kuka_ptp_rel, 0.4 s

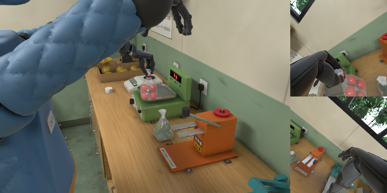R joints 121 7 -79 85 -98 99 -103, 462 36 603, 0 0 -100, 100 0 0, 96, tips 17 -13 122, 29 106 123, 6 107 125, -18 107 121. L joints 103 76 -110 105 43 -51 68, 553 472 337, 24 7 -97, -92 -30 -25, 12, tips 17 -31 124, 24 -58 125, 6 -61 124, -13 -55 121. Torso joints 543. Camera 198 -625 710, 27 87 -41, 95 -30 -2

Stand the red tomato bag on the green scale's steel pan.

R: PTP_REL {A1 0.00, A2 0.08, A3 0.02, A4 0.10, A5 0.01, A6 0.01, A7 0.03}
L: PTP_REL {A1 0.33, A2 -5.87, A3 -2.55, A4 -21.51, A5 9.26, A6 8.92, A7 -9.36}
L: GRIP(0.6)
